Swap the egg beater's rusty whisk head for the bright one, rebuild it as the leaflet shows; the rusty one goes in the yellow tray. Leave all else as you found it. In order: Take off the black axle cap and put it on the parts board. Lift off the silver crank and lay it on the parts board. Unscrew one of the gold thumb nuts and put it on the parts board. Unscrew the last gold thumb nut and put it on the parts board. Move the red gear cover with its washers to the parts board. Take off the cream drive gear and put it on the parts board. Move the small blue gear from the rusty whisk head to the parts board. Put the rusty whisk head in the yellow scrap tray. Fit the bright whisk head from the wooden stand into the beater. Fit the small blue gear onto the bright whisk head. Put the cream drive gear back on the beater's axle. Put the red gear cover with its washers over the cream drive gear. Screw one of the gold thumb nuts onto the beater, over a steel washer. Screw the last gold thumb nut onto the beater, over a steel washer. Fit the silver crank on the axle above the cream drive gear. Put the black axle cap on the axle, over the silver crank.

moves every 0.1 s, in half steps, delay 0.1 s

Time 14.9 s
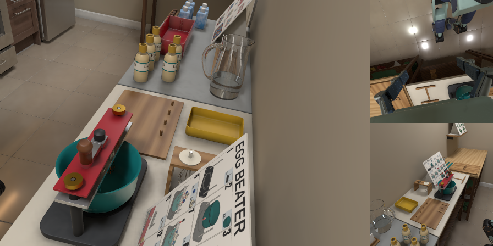C536 R366575328500600500510500599138e319477396

hold
B505499499
B516497497
B532494495
B545491492
B553490491
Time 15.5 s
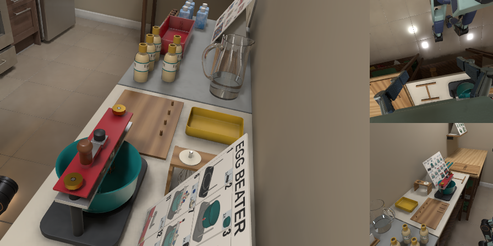C536 R374574325500600500511500599138e325477394

B553490491
B549491492
B538492493
B524495496
hold
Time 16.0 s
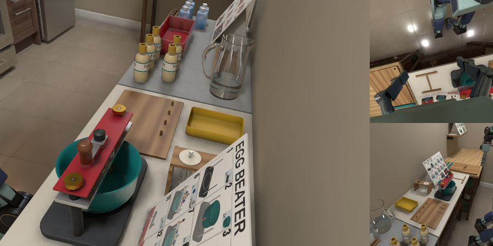C536 R397575315499600500514500599138e351477386

hold
hold
hold
hold
hold
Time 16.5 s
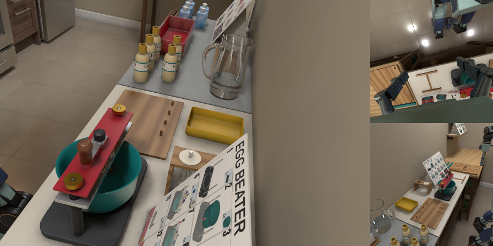C536 R397575315500600500514500599138e353477385

R511500507500492500460
R527498517500482500460
R550498532500470500460
R567496543500456500460
R583496553500446500460
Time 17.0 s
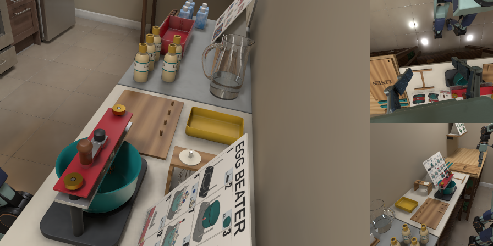C536 R407574321500600500492500600104e353477385

R587496555500444500460
R588496557500442500460
R588496557500442497466
R588496559500442497500
R590494558502442499500
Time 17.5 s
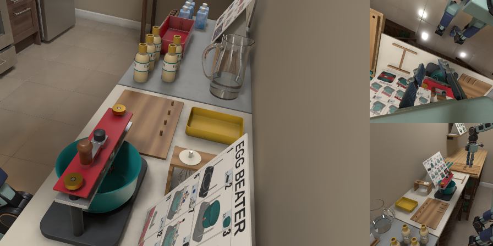C536 R428573335500600499446500584040e357477382

R588496557502442499500
R588496557502442499500
R588496557502442499500
R587498555500444497500
R580504553500448497500
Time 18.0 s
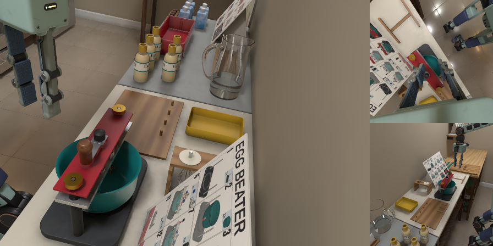C536 R455572352499600500408500539041e372479373

R568512545499454498500
R545520530500470500500
R521524513502486499500
R505516503
hold
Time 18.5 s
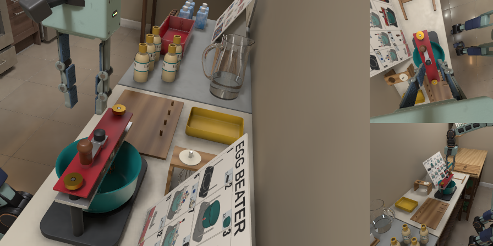C536 R465576359499600500401499516041e381482370

hold
hold
hold
R504510502
R508522504
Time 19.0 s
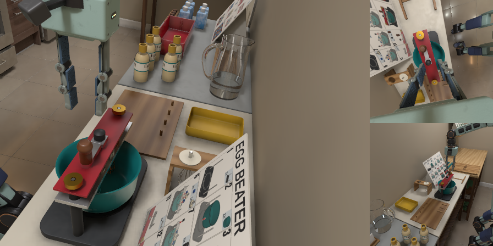C536 R465577359500600500401500516041e381482370

R515542508
R520556512
R519558510
R514550507
R505536503
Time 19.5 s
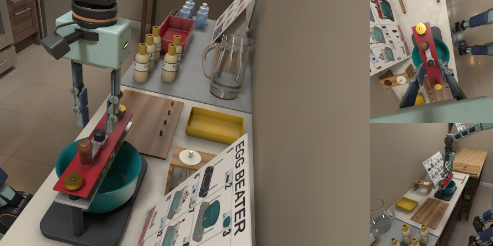C536 R469590362500600500401500516041e389485367

R501526502
R500512500
hold
R500500500
R500500500500500500460
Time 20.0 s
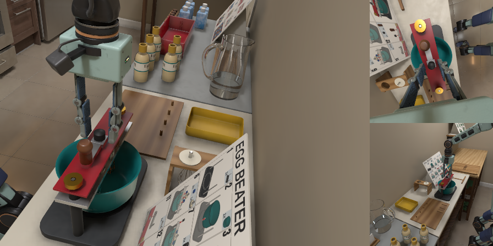C536 R470593362500600500401500516041e390486367

hold
hold
hold
hold
hold
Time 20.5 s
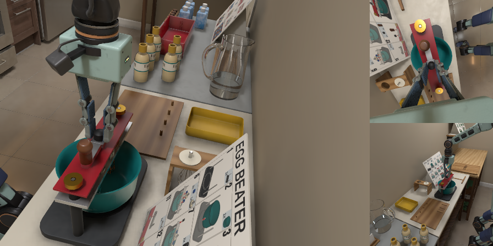C536 R470593362500600500401500516021e390486367

hold
hold
R500488500
R501474504
R506462513
R516464528
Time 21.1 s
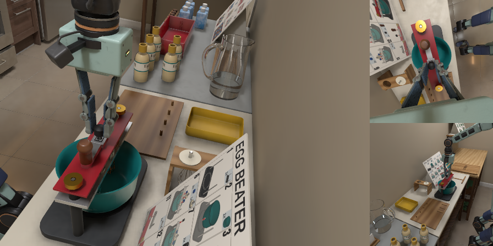C536 R470589363500600500401500516021e389485368

R529482551
R537502573
R545512585
R547514588e547522510
R547520588
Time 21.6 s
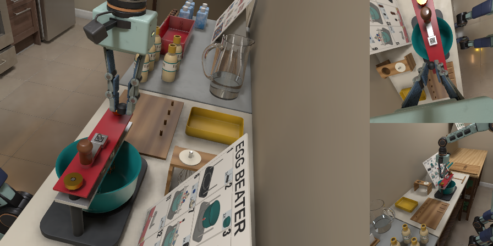C536 R480588382499600500401499516021e398489371

R545526585
R543536584
R541546578500500497500
R539560572
R536568569
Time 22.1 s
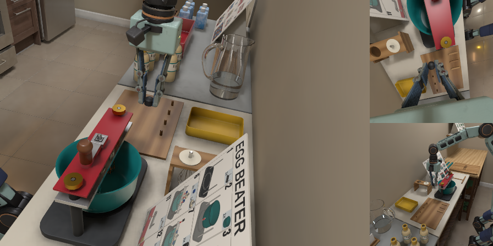C536 R490597402499600500401500516021e410497376

R535574564
R531572560
R530570555
R526564551
R519548536
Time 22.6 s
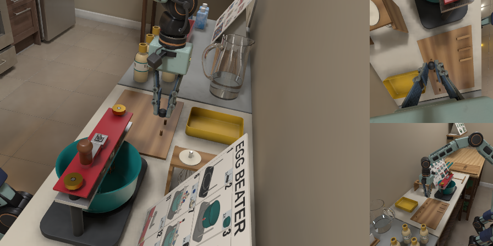C536 R499617419499600500401500516021e424510385

R511530519
R505514509
hold
hold
hold
R501508504
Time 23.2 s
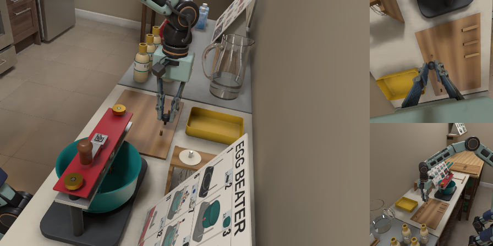C536 R501622423500600500401500516021e428516388

R503518510
R504534515
R503546513
R502542509
R500528503
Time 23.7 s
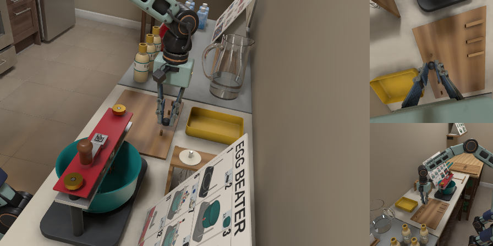C536 R502630426500600500401500516021e432521390

R500518500
R499516498
hold
R500506500
hold
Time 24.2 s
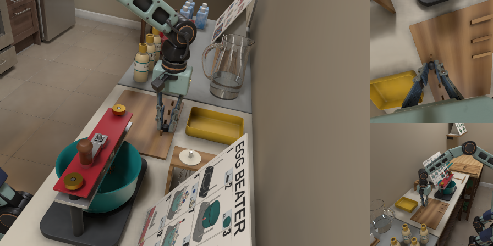C536 R502634426500600500401500516021e432522390

hold
R500504500
R500502500500500500516
R500500500
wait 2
R500498500
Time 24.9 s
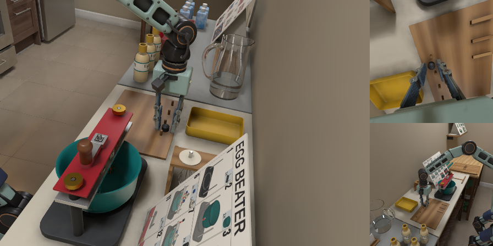C536 R502634426500600500401500516037e432522390

R500486500
R499468498500502500507
R494440489500518500500
R489418478500538500500
R482410460500564500500
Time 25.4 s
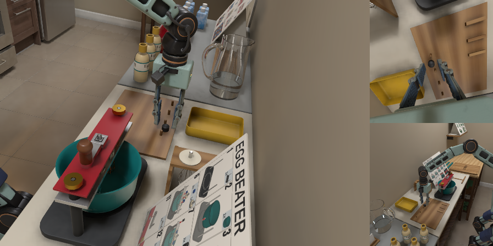C536 R501624424501600500403501525044e428515389

R476414449500584500500
R472420445501592502500
R472422445501592502500
R473426442501594502500
R470432439500594503500
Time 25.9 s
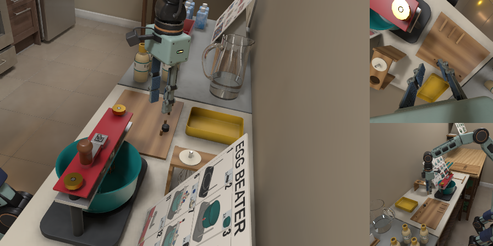C536 R495604412501600500443500582044e416502387

R468442433498596501500
R466450427498594501500
R463460421500594500500
R461470415501594502500
R460474414501594502500
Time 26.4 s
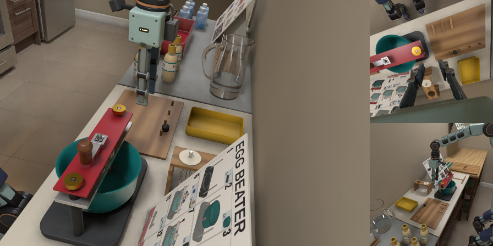C536 R485588391501600500537500593044e401489384

R459476412500594500500
R457476411498596501500
R459478412500594503500
R460480414500592500500
R461488418500586500500
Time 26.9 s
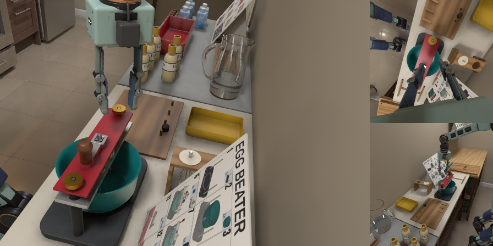C536 R475582369500600500592500538044e393485381

R469512437500568500500
R481538456498548501500
R492544478498524501500
R496536493
R499520498
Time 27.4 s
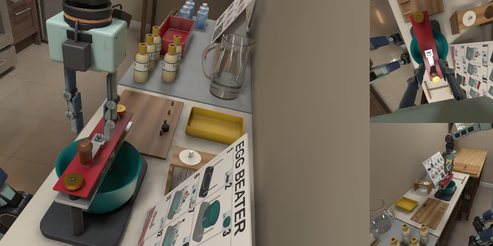C536 R469588354500600500599500483044e391485379

hold
R501500502
hold
hold
hold
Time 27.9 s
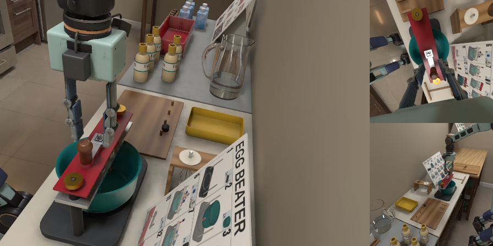C536 R469589354500600500599500484044e391485379

R499516498
R499530498
R499536498
R499532498
R499520498
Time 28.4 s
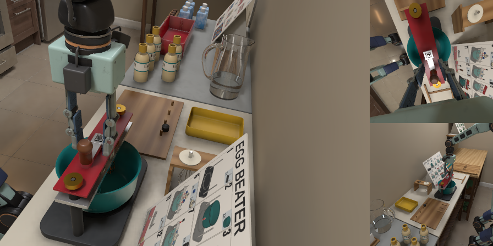C536 R468595354500600500599500484044e393486379

hold
hold
R500500500500500500460
R500500500500500500460
R500500500500500500460
R500500500500500500466
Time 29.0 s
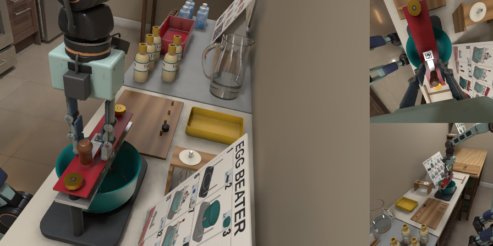C536 R468597354500600500599500484034e394486379

hold
hold
hold
hold
R500486500
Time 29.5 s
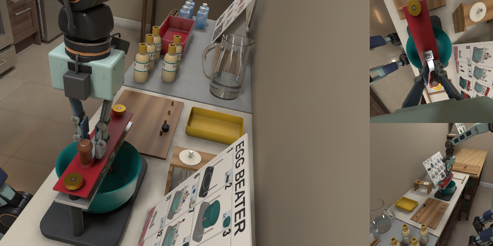C536 R468597354500600500599500484017e394486379

R501468502
R501450507500494500500
R503444519500486500500
R510460546500464500500
R517484574500442500500
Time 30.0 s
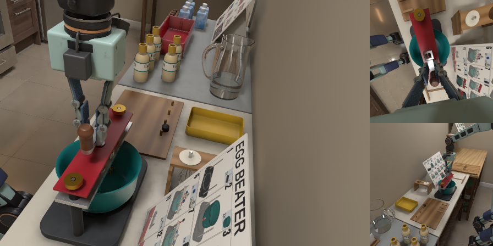C536 R469588356501600500599499489017e390484380

R523502593498426501500
R523506600498418501500
R526506606501414502500
R524508605501416502500
R524510605502416499500
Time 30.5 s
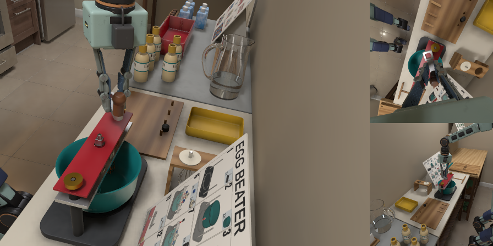C536 R474587380500600499584501554017e392485384

R524510605502416499500
R523516603500414500500
R522526601500412500500
R522538599502412499500
R523548593502412499500
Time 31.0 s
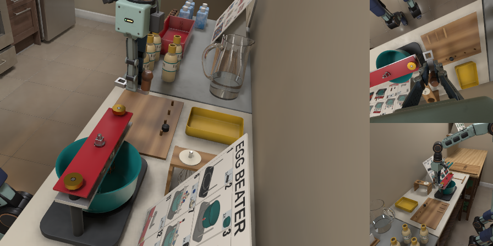C536 R480591408500600499519501598017e400490389

R522558589500414500500
R521564584500416500500
R519566583502414499500
R519568583502414499500
R518566581502416499500
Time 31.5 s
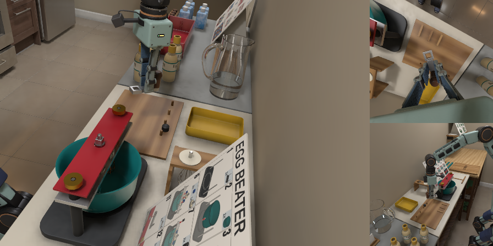C536 R486608434500600500435500576017e417504397

R518568581500418500500
R517570574500424500500
R514570561502436499500
R508562535503460497500
R502550512
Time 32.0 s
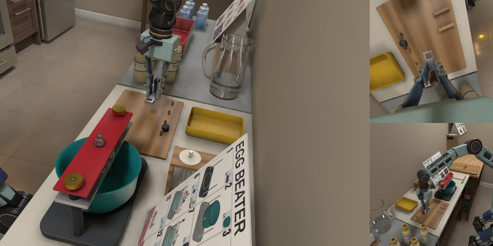C536 R490625452499600500402499522017e427518404

R500536500
R502522499
hold
R499508498497500500500
hold
